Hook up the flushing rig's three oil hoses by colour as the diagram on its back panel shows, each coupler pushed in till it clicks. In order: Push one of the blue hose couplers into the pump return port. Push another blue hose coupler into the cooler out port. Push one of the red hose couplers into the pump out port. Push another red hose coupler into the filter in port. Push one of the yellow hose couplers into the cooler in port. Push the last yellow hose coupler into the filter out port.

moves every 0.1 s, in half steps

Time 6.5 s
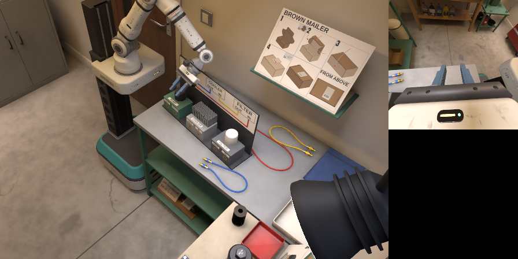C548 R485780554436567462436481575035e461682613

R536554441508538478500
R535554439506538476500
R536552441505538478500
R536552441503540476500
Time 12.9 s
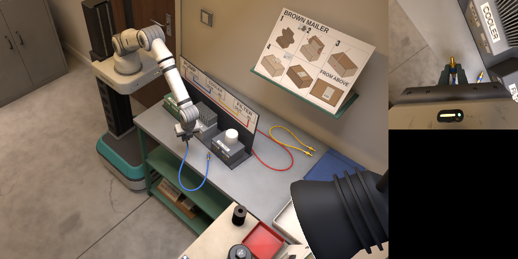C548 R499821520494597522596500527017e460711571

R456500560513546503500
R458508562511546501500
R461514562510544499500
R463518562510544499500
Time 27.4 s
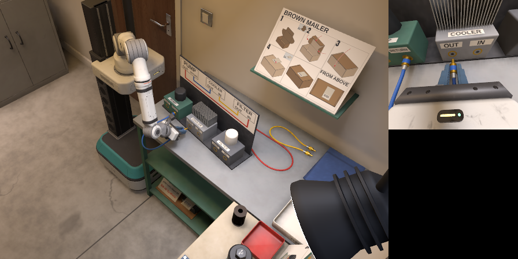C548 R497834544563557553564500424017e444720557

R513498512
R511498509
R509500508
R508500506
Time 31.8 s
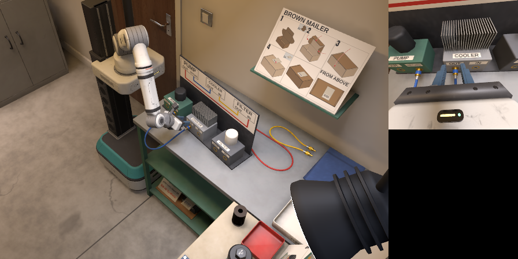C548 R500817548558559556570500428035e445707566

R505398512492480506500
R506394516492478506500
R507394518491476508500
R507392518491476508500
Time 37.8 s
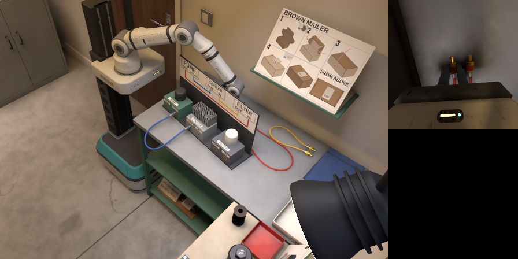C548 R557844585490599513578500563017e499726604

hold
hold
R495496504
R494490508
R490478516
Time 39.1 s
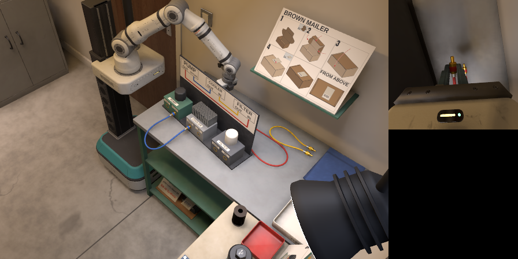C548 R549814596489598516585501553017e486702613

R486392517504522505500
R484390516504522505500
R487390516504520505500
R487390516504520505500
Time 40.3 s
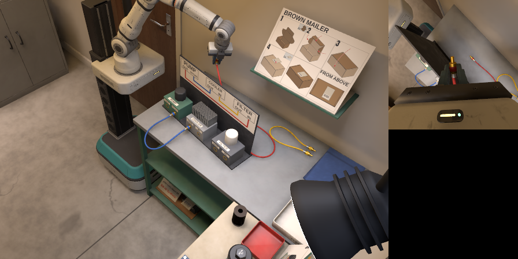C548 R535758589491596528599506508017e461681615

R456490404504522502500
R454490408503522503500
R454492414503522503500
R452502428503520503500
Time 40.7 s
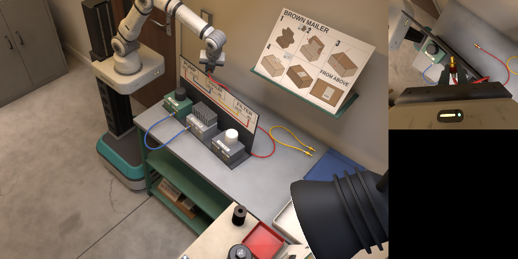C548 R527757572494595532600508494017e457683606

R448514442504520502500
R440530459504522502500
R431542474504522502500
R420554492504522502500
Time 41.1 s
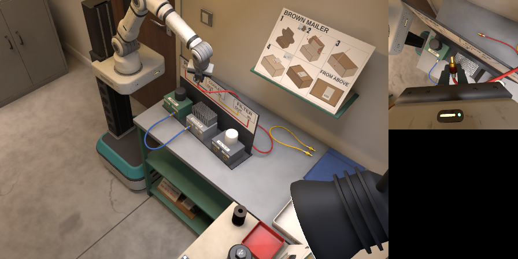C548 R513762560499593536597510477017e451682602

R414564504504522502500
R414568512504520502500
R416568515504520502500
R419568516504522502500
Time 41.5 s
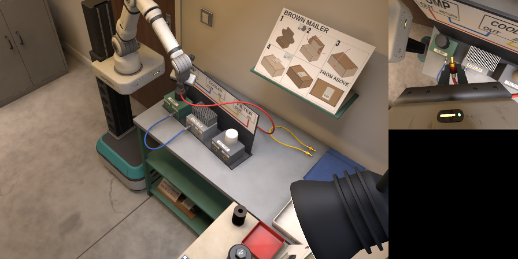C548 R495777561505592539592511463017e443678603

R418568514504522502500
R418568514504520502500
R419568516506520500500
R425570519506522500500
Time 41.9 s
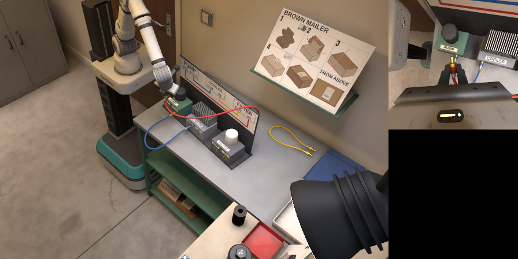C548 R477792565511590542585513449017e437677600

R432574518503522500500
R443582522503520500500
R454588529506520500500
R465592532506522500500
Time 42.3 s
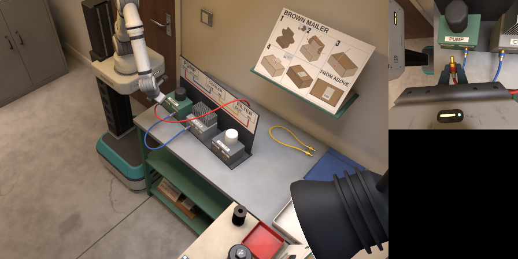C548 R466807569517589542577515438017e434681592

R474594535503522500500
R484588534503518500500
R491578533503516500500
R499566530502512499500
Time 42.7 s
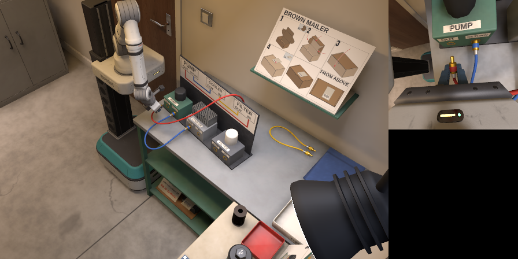C548 R461827576523588543567517428017e436690580

R505552527502508499500
R511534522500506500500
R513520515
R509508511
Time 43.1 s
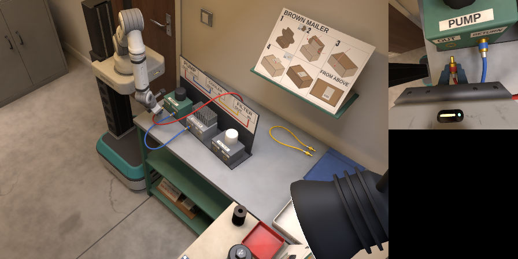C548 R463837581526587541563517424017e440695575

R505504506
R504502502
hold
hold
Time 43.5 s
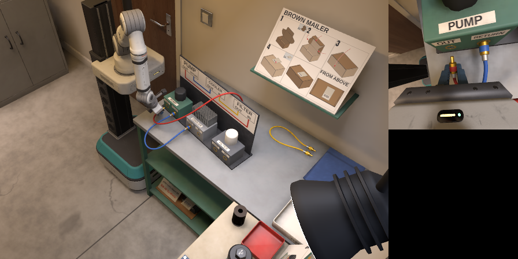C548 R464838582526587541563517424017e441696575

R500500500502500499500
hold
hold
hold
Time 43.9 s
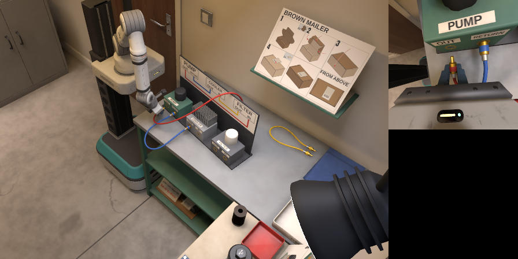C548 R464838582526587542563517424017e441696574

R501498502495500504500
R501496502494498508500
R503496503491498511500
R503496503489498515500
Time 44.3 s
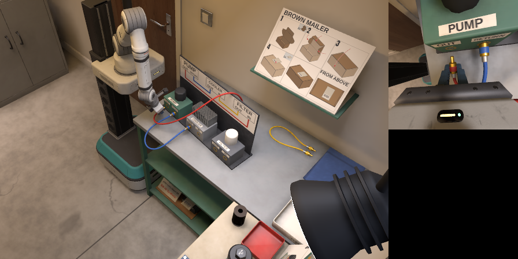C548 R464838582522590538563517424017e443694577

R503494503487496516500
R505494503487496516500
R503496503487496516500
R503496503488496513500
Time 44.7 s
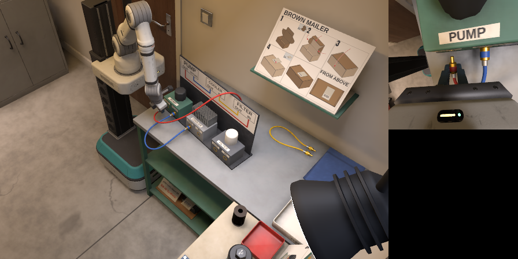C548 R465837583510595530563517424017e448691584

R503496503489498512500
R503496503492498509500
R504496502495498507500
R507498505
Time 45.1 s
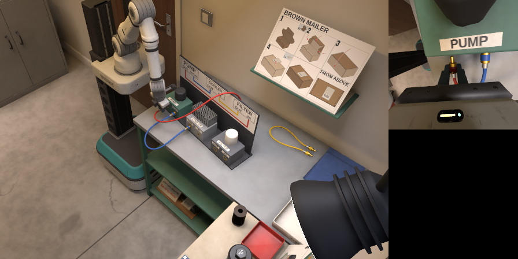C548 R466836584503597524563517424017e451689588

R508500506
R508500506
R509500508
R509498508
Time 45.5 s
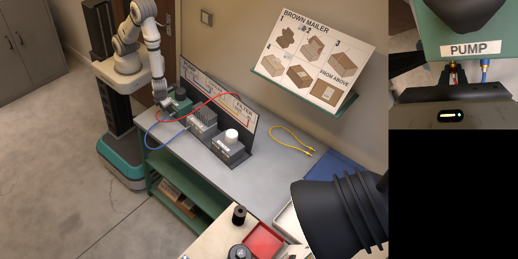C548 R467836585502597524563517424017e452689589

R512500511
R513500512
R514500514
R514500514
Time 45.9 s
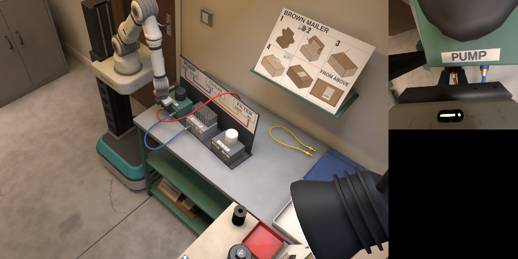C548 R469836587502597523563517424017e454689591

R517500517
R517500517
R516500516
R519500516
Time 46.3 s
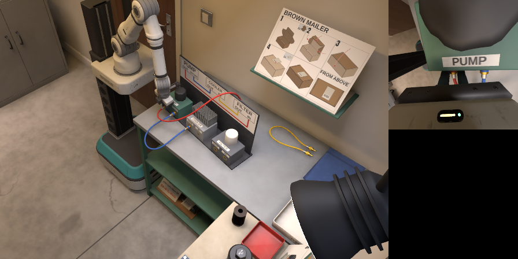C548 R470836588501597522563517424017e455689592

hold
hold
R509500508
R506500508
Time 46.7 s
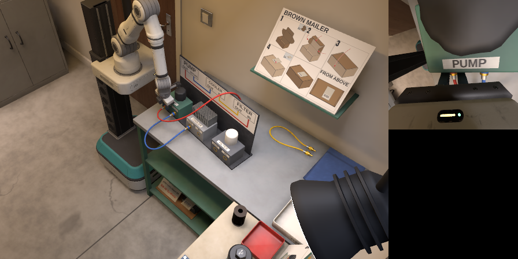C548 R471836588501597523563517424017e455689592

R505500506
hold
R505500506503502497500
hold
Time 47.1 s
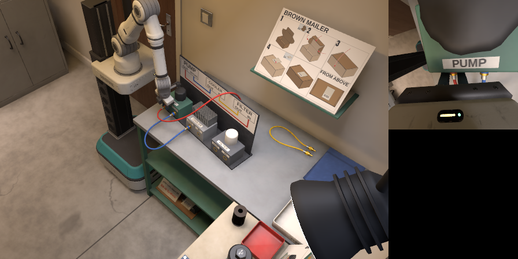C548 R471836588502597523563517424017e455689592

hold
hold
R504502505
R501502502
R497502500
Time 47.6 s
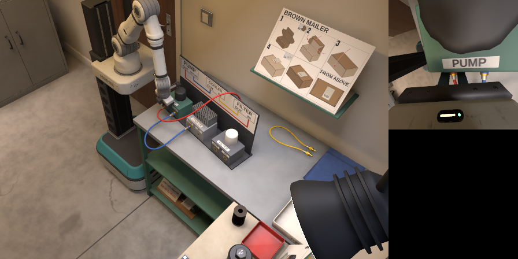C548 R471836588502597524563517424017e455689592

R496502498
hold
hold
R499500498
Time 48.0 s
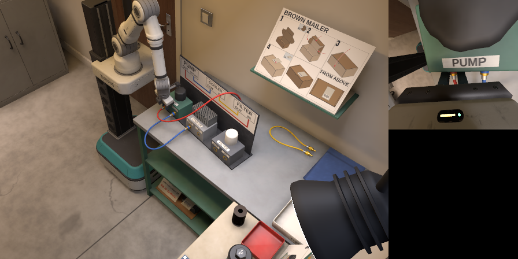C548 R471836588503597524563517424017e454689591

R500500500500500500518
R501500502
hold
hold
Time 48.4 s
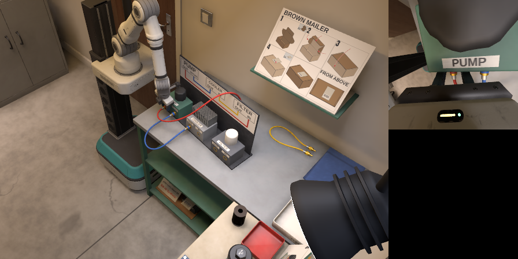C548 R471836588503597524563517424035e454689591

hold
R499496498
R495488497500500500500
R489476491
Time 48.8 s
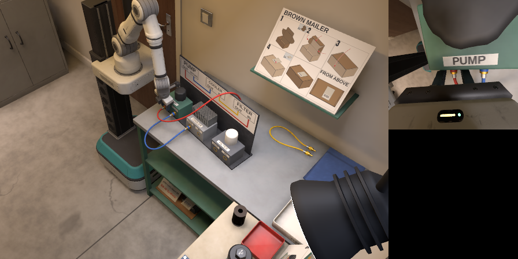C548 R470834588503597524563517424035e453688592

R487464488
R488446486500496500500
R493430488500494500500
R499416490499492498500
